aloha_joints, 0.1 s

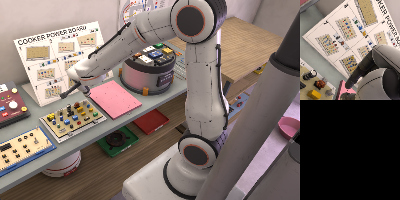R joints -16 12 126 -97 34 82, 621 40 90, 11 -35 -93, 99 -5 13, 0, tips 21 50 177, 22 83 178, 10 61 93, -15 60 84, -31 58 76. Torso joints 471. Base. Camera -111 488 780, 49 -60 -64, -69 -71 15
[-0.282, 0.215, 2.203, -1.694, 0.587, 1.439, 0.00, 0.021, 0.050, 0.177, 0.022, 0.083, 0.178, 0.010, 0.061, 0.093, -0.015, 0.060, 0.084, -0.031, 0.058, 0.076, 0.471, 0.000, 0.000, 0.000]

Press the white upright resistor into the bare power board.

[-0.224, 0.069, 2.268, -1.428, 0.455, 1.251, 0.04, 0.021, 0.045, 0.177, 0.022, 0.088, 0.178, 0.009, 0.061, 0.102, -0.014, 0.056, 0.089, -0.031, 0.057, 0.081, 0.471, 0.000, 0.000, 0.000]
